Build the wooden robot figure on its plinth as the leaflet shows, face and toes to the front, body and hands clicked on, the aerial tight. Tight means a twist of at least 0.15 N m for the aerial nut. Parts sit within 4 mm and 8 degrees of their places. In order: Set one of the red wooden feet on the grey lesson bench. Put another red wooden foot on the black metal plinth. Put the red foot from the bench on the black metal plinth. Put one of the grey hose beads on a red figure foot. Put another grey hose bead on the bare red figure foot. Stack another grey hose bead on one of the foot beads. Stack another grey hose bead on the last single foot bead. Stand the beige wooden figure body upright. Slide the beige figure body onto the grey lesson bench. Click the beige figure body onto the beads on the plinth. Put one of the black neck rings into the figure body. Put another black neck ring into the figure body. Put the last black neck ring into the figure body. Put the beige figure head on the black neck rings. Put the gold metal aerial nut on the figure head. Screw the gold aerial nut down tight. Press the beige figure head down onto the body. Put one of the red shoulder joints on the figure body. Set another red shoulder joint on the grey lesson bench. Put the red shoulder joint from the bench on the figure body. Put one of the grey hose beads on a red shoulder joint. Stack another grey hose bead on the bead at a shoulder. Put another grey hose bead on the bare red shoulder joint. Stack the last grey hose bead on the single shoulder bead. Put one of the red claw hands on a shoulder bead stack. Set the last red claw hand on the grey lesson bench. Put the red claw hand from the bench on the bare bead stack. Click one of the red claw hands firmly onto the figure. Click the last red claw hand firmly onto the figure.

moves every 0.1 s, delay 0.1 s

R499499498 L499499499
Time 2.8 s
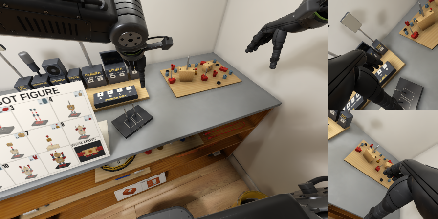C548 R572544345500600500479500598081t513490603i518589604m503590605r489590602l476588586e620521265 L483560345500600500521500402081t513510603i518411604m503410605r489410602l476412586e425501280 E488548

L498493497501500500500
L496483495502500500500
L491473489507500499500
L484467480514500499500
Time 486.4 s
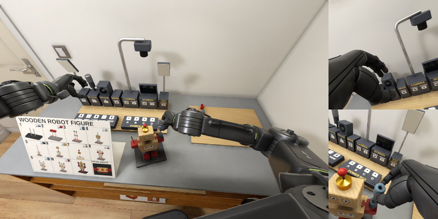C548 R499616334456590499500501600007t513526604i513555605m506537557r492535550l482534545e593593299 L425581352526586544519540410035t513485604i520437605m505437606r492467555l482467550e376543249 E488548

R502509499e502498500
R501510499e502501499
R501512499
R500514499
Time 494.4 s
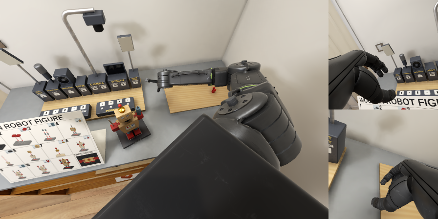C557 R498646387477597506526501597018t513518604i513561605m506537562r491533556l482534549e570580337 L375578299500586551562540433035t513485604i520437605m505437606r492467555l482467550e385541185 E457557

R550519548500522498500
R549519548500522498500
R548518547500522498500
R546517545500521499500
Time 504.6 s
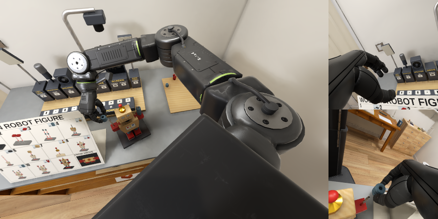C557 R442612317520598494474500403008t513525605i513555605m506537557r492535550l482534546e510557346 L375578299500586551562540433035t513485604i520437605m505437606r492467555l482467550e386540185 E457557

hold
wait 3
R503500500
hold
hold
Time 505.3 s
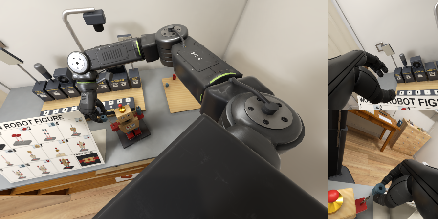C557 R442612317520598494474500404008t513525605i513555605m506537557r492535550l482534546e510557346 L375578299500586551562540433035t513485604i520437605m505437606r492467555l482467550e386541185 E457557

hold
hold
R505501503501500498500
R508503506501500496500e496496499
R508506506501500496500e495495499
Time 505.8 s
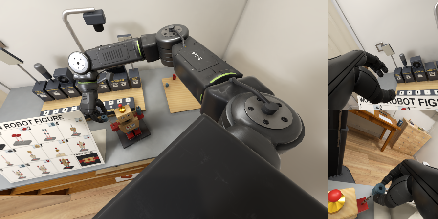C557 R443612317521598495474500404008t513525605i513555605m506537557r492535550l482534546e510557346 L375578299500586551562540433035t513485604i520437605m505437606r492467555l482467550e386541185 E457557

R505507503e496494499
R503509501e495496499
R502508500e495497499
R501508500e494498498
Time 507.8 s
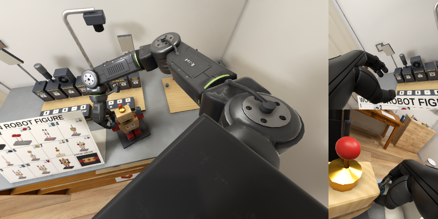C557 R445630319524597495474502404008t513525604i513555605m506537557r492535550l482534546e507562344 L375578299500586551562540433035t513485604i520437605m505437606r492467555l482467550e386541185 E457557

Rt500499500i500501500
Rt500499500i500502500
Rt500498500i500503500
Rt500497500i500503500
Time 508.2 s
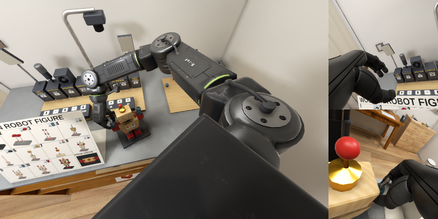C557 R445630319524597495474502404010t513523605i513556606m506537557r492535550l482534546e507562344 L375578299500586551562540433035t513485604i520437605m505437606r492467555l482467550e386541185 E457557

Rt500494500i500504500m500500502r500500502l500500501
Rm500500504r500499503l501499502
Rr500499504l501499503
Rm500500503
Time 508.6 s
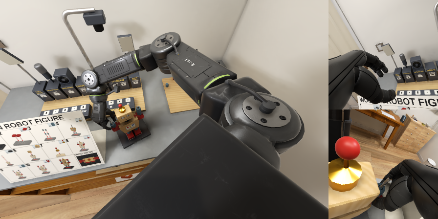C557 R445630319524597495474502404018t513518605i513561606m506537560r492534553l482533547e507562344 L375578299500586551562540433035t513485604i520437605m505437606r492467555l482467550e386541185 E457557

hold
Rr500500501l500500501
R502495499l500500501
R502487499r500500501l500500501e497491501
R501475499m499500501
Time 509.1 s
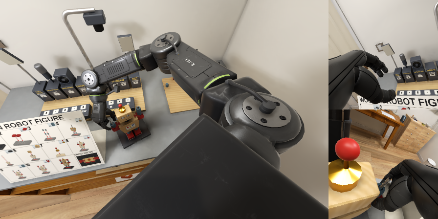C557 R445630319524597495474502404019t513517605i513561606m506537562r492534555l482533549e507562344 L375578299500586551562540433035t513485604i520437605m505437606r492467555l482467550e386541185 E457557

R501462500
R502451502e503467505
R503443506500502499500e506462506
R506447514500506499500e512466506
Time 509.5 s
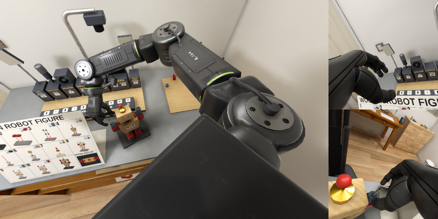C557 R445618319524597495474502404019t513517605i513561606m505536562r492534556l482533550e508555345 L375579299500586551562540433035t513485604i520437605m505437606r492467555l482467550e386541185 E457557

R508460525500513499500e520477507
R511479534500519500500e525490509
R512496539500523500500e528498508
R512507540499524501500e526505508
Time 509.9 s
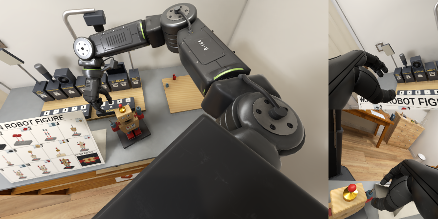C557 R447606327523597492460502409019t513517605i513561606m505536562r492534556l482533550e514546348 L375579299500586551562540433035t513485604i520437605m505437606r492467555l482467550e386541185 E457557

R512514540500524501500e525511507
R511516540500524501500
R512519539500524500500
R513518538500524500500
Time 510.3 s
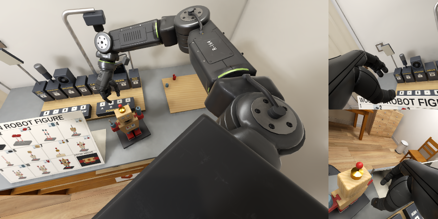C557 R450610340519597486436501423019t513517605i513561606m505536562r492534556l482533550e523548350 L375578299500586551562540433035t513485604i520437605m505437606r492467555l482467550e386541185 E457557

R514519538501524500500
R515519537501524501500
R515519537501524501500
R516518536501524501500e519508501
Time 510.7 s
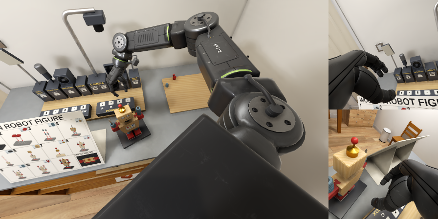C557 R454616353515597481418501443019t513517605i513561606m505536562r492534556l482533550e531552351 L375578299500586551562540433035t513485604i520437605m505437606r492467555l482467550e386541185 E457557

R517518536501524500500e515506501
R518518535501524500500e517506500
R519519535501524500500e517507499
R520519534501524501500e515508500
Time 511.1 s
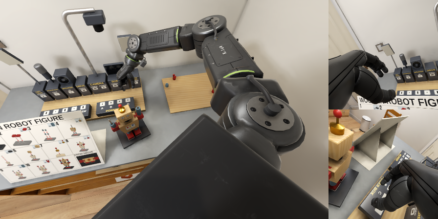C557 R459622364509597478405501468019t513517605i513561606m505536562r492534556l482533550e537554351 L375578299500586551562540433035t513485604i520437605m505437606r492467555l482467550e385541185 E457557

R521519534501524501500
R522519533501524501500
R523519532501524500500
R524519531501524500500
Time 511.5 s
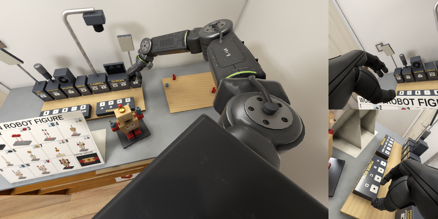C557 R466629376502597477400501495019t513517605i513561606m505536562r492534556l482533550e543556351 L375578299500586551562540433035t513485604i520437605m505437606r492467555l482467550e385541185 E457557

R525519530501524500500
R526519529501524500500
R528518528501524500500e512505498
R529518526501524500500e513504497
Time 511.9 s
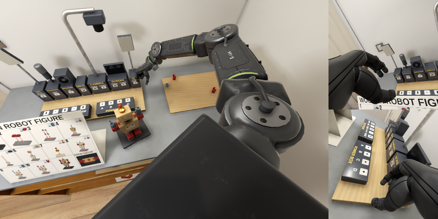C557 R474635386496597477403501522019t513517605i513561606m505536562r492534556l482533550e548559350 L375578299500586551562540433035t513485604i520437605m505437606r492467555l482467550e385541185 E457557

R530518525501524500500e512503497
R531519524501524500500e511504497
R532519523501524500500e510504497
R533518522501524500500e510504497
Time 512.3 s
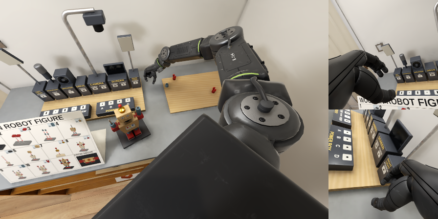C557 R483642395490597480412501548019t513517605i513561606m505536562r492534556l482533550e553560349 L375578299500586551562540433035t513485604i520437605m505437606r492467555l482467550e385541185 E457557

R534517521501524500500
R534518521501524500500
R534518521501524500500
R534518521501524500500
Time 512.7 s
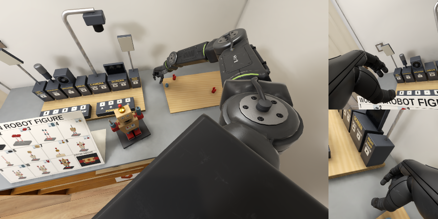C557 R494648402485598484429501570019t513517605i513561606m505536562r492534556l482533550e556562348 L375578299500586551562540433035t513485604i520437605m505437606r492467555l482467550e385541185 E457557

R534518520501524500500
R533517520501524499500
R532517520501523499500
R529515518501521499500
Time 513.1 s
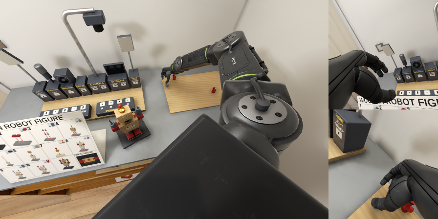C557 R505654409481598489451500587019t513517605i513561606m505536562r492534556l482533550e557563347 L375578299500586551562540433035t513485604i520437605m505437606r492467555l482467550e385541185 E457557

R524512515501517500500
R517508510501512500500
hold
hold
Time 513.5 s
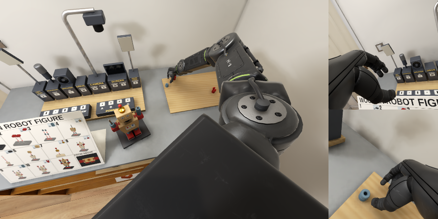C557 R512658415480598493468500595019t513517605i513561606m505536562r492534556l482533550e555565347 L375578299500586551562540433035t513485604i520437605m505437606r492467555l482467550e385541185 E457557

hold
hold
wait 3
R499498498
hold
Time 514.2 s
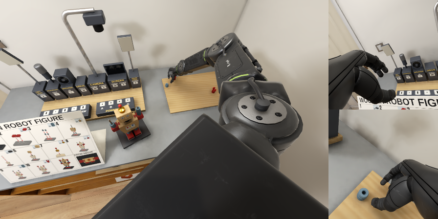C557 R513659415480598494469500595019t513517605i513561606m505536562r492534556l482533550e554565348 L375578299500586551562540433035t513485604i520437605m505437606r492467555l482467550e385541185 E457557

hold
hold
hold
R494505494
R489510490
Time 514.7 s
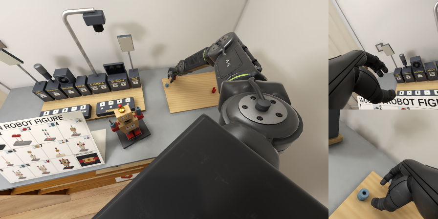C557 R513658415480598494469500595019t513517605i513561606m505536562r492534556l482533550e554564348 L375578299500586551562540433035t513485604i520437605m505437606r492467555l482467550e385541185 E457557

R486515489
R488516491
R493517494
R497516496
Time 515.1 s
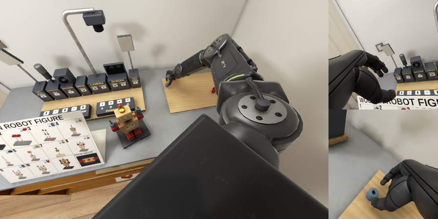C557 R509663412480598494469500595019t513517605i513561606m505536562r492534556l482533550e551566348 L375578299500586551562540433035t513485604i520437605m505437606r492467555l482467550e385541185 E457557

R500511498
hold
R501501499
hold
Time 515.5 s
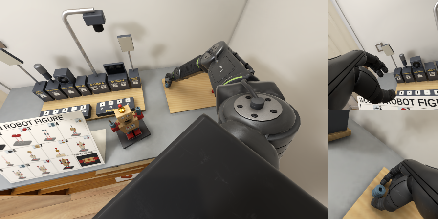C557 R508667412480598494469500595019t513517605i513561606m505536562r492534556l482533550e549571347 L375578299500586551562540433035t513485604i520437605m505437606r492467555l482467550e385541185 E457557

hold
hold
Rt500506500i500494500
hold
Rt500506500i500494500
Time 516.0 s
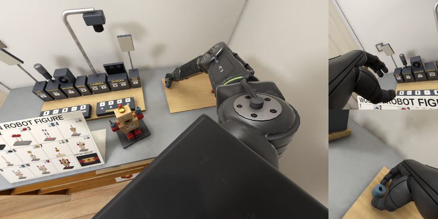C557 R508667412480598494469500595017t513519605i513560606m505536562r492534556l482533550e550571347 L375578299500586551562540433035t513485604i520437605m505437606r492467555l482467550e385541185 E457557

Rt500505500i500494500
Rt500505500i500494500
Rt500502499i500496499
Rt500506498i501493498m500500498r500500498l500500499
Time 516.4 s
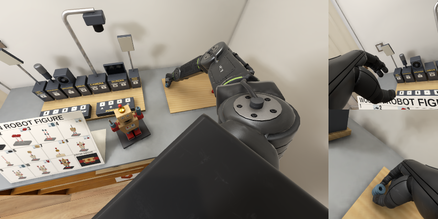C557 R508667412480598494469500595009t513524605i513554606m505536562r492534556l482533550e550571347 L375578299500586551562540433035t513485604i520437605m505437606r492467555l482467550e385541185 E457557

Ri501494498m500500497l500500498
R500494499t501509498i501493498r500500497
R499485499t501507498m500500497l500500498
R497473497500498500500
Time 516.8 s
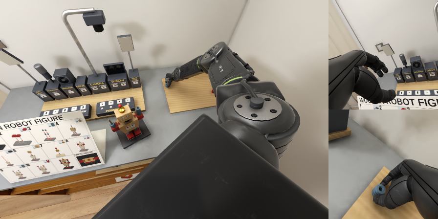C557 R508667412480598494469500595008t512524605i513553606m505537560r492534553l482533548e550571347 L375578299500586551562540433035t513485604i520437605m505437606r492467555l482467550e385541185 E457557

R493463493500493500500m500500497r500500498l500501498
R487460489500487500500
R480463484499481500500
R473468480499478500500
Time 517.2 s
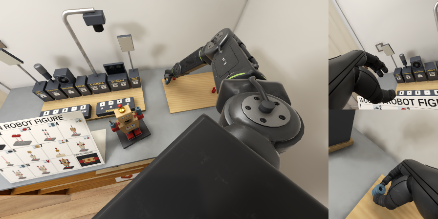C557 R506657410480598493463499593008t512524604i513553606m505537557r492534551l482534546e551561349 L375578299500586551562540433035t513485604i520437605m505437606r492467555l482467550e385541185 E457557

R469473478500475500500
R467477476500475500500
R465480475500474500500
R465481474500474500500
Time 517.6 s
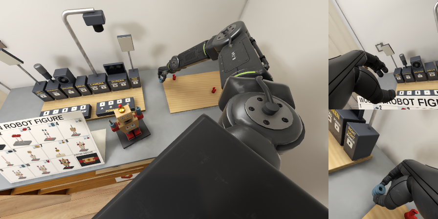C557 R497648404483598488440500580008t512524604i513553606m505537557r492534551l482534546e556557348 L375578299500586551562540433035t513485604i520437605m505437606r492467555l482467550e385541185 E457557

R465481474500474501500
R466481473500475501500
R467481473500475501500
R467481472499475500500
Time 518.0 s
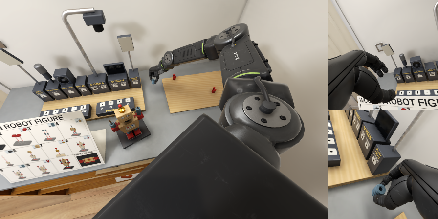C557 R485643396488598484420500560008t512524604i513553606m505537557r492534551l482534546e556559348 L375578299500586551562540433035t513485604i520437605m505437606r492467555l482467550e385541185 E457557

R468481472499475500500
R469481471499475500500
R470481470500475500500
R471481469500475500500
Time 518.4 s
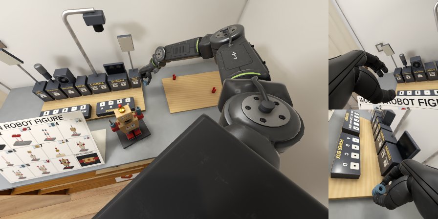C557 R474637387493598480406500535008t512524604i513553606m505537557r492534551l482534546e552559349 L375578299500586551562540433035t513485604i520437605m505437606r492467555l482467550e385541185 E457557

R471481468500475501500e478498504
R473481467500475501500e477497504
R474481466499475500500e476495503
R476481465500475500500
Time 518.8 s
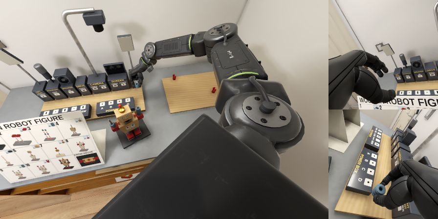C557 R465630377498598479400500507008t512524604i513553606m505537557r492534551l482534546e546558350 L375578299500586551562540433035t513485604i520437605m505437606r492467555l482467550e385541185 E457557

R477481464500475500500
R478481463500475500500
R480481462499475500500
R482481462499475500500
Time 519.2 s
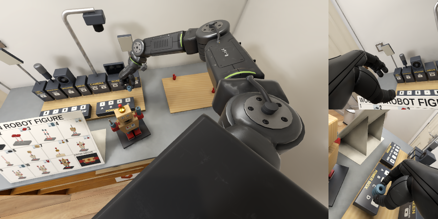C557 R457625366505598480402500478008t512524604i513553606m505537557r492534551l482534546e540556351 L375578299500586551562540433035t513485604i520437605m505437606r492467555l482467550e385541185 E457557

R484482460499474500500e476494499
R485482460500475500500e475491499
R487482459500475500500
R489482458500475500500
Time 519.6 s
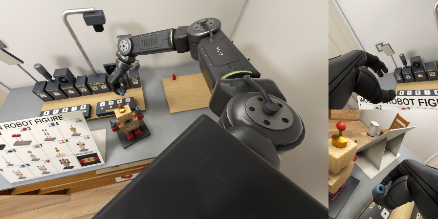C557 R451619353510598482413500451008t512524604i513553606m505537557r492534551l482534546e533555351 L375578299500586551562540433035t513485604i520437605m505437606r492467555l482467550e385541185 E457557

R491482457499475500500
R491482458499475500500
R491482458500475500500
R491483458500475500500t502507499r500501499
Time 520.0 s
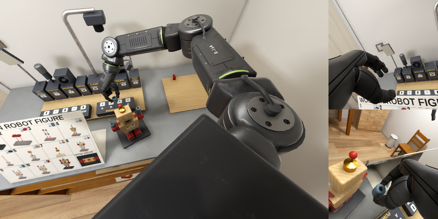C557 R447613340515598485430500428008t512524604i513553606m505537557r492534551l482534546e526553350 L375579299500586551562540433035t513485604i520437605m505437606r492467555l482467550e386541185 E457557

R491484457500475500500e468493493
R491488457499475499500e468494491
R492495458499476499500
R493504465500479500500
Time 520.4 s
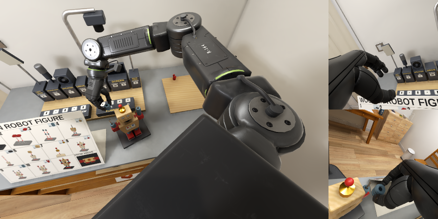C557 R444608326519598490454500411008t513524605i513553606m505537557r492535550l482534546e517551349 L375579299500586551562540433035t513485604i520437605m505437606r492467555l482467550e386541185 E457557

R495513475500484500500e475506490
R498515486500490500500e484506493
R501511494e491503496
Re495500498
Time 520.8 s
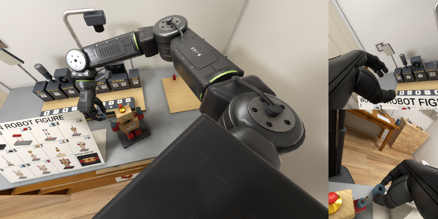C557 R442611317521598494473500404008t513524605i513553606m505537557r492535550l482534546e508552346 L375579299500586551562540433035t513485604i520437605m505437606r492467555l482467550e386541185 E457557

hold
hold
hold
hold
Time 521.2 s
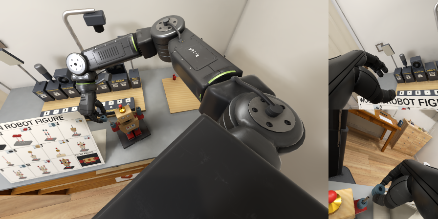C557 R442613316521598494474500403008t513524605i513553606m505537557r492535550l482534546e507552345 L375579299500586551562540433035t513485604i520437605m505437606r492467555l482467550e386541185 E457557

hold
hold
R502500501
hold
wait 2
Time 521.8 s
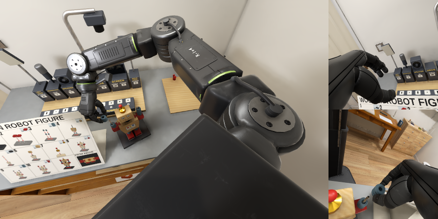C557 R442613317521598494474500403008t513524605i513553606m505537557r492535550l482534546e508552345 L375579299500586551562540433035t513485604i520437605m505437606r492467555l482467550e386541185 E457557

R507501502
R511503505
R511506505t500507498
R507507503
R503509501
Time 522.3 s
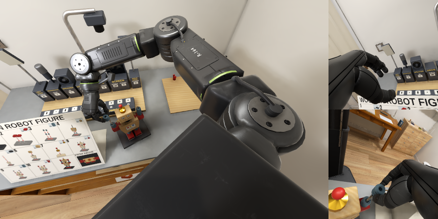C557 R444614318521598494474500403008t513524605i513553606m505537557r492535550l482534546e510552346 L375579299500586551562540433035t513485604i520437605m505437606r492467555l482467550e386541185 E457557

R501509500
R501509499
R502509499
R502512499
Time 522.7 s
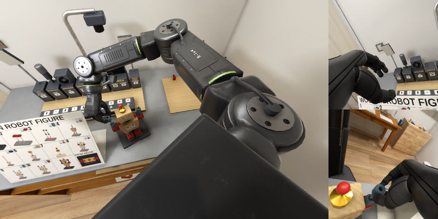C557 R444617318521598494474500403008t513524605i513553606m505537557r492535550l482534546e510554346 L375579299500586551562540433035t513485604i520437605m505437606r492467555l482467550e386541185 E457557

R502514500
R502517500
R501517500
R501513499
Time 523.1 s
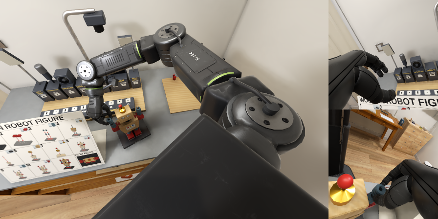C557 R444621318521598494474500403008t513524605i513553606m505537557r492535550l482534546e509557346 L375579299500586551562540433035t513485604i520437605m505437606r492467555l482467550e386541185 E457557

R501507500
hold
hold
hold
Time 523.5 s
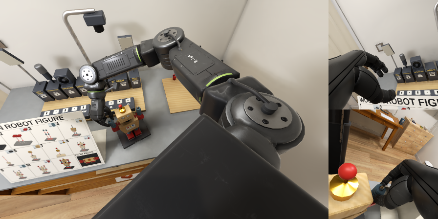C557 R445625318521598494474500403008t513524605i513553606m505537557r492535550l482534546e509559345 L375579299500586551562540433035t513485604i520437605m505437606r492467555l482467550e386541185 E457557

Rt500505499i500495499
Rt500502500i500498500
Rt500499500i500501500
Rt500499500i500501500
Rt500498500i500502500
Rt500498500i500502500
Rt500495500i500507500m500500501r500500501l500500501
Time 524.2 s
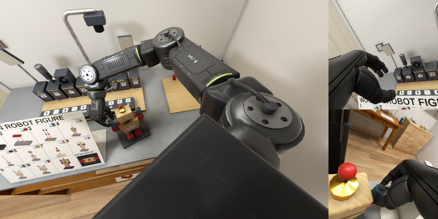C557 R444625318521598494474500403011t513522605i513554606m505537556r492535550l482534546e509559345 L375579299500586551562540433035t513485604i520437605m505437606r492467555l482467550e386541185 E457557

Rt500495500i500507500m500499503r500500502
Rm500500504r500500503l500500502
Rm500500504
Rm500500502
